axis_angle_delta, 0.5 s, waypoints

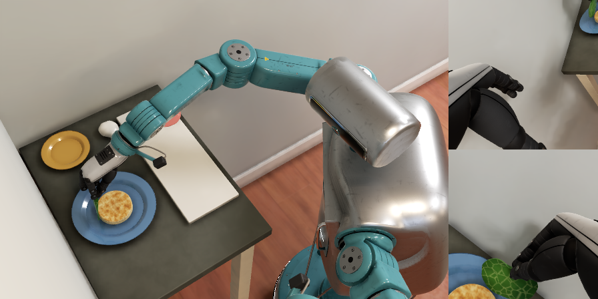R 710 78 109, 25 19 -95, 76 57 31, 0, tips 13 40 126, 17 50 125, 6 44 67. L 377 442 268, 0 0 -100, -100 0 0, 96, tips 15 12 123, 21 -106 124, 4 -106 125. Base. Camera 358 676 1156, 5 -58 -81, -100 -9 0

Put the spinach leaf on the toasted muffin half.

right position: -3.1 -2.0 -2.9; rotation: -0.38 0.92 -0.12 0.4; gripper: 0.0; thumb: 0.3 1.1 -0.3; index: 0.2 -0.7 -0.2; middle: 0.0 0.0 0.0
left position: 0.0 0.0 0.0
base: 0.0 0.0 0.0
